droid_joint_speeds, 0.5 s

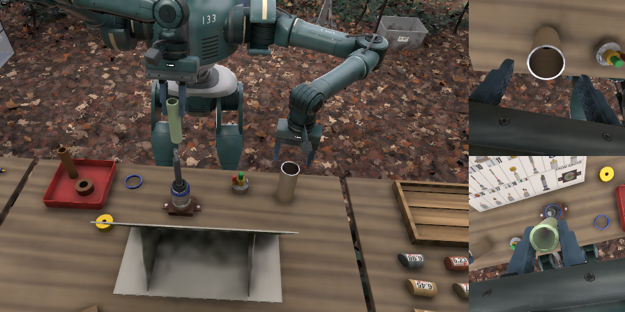R joints 130 15 -102 100 -73 82 86, 434 -3 1119, 36 -2 -93, -8 -100 0, 27. L joints 91 68 -91 115 -89 90 -145, 401 306 933, -2 1 -100, -20 -98 0, 78. Torso joints 367. Base. Camera 1058 124 1633, -69 2 -73, -1 100 4

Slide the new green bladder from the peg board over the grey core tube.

[-0.15, 0.00, -0.11, 0.03, -0.17, -0.15, 0.04, 0.77, 0.00, 0.00, 0.00, 0.00, 0.00, 0.00, 0.00, 0.29, 0.000, 0.000, 0.000, 0.000]
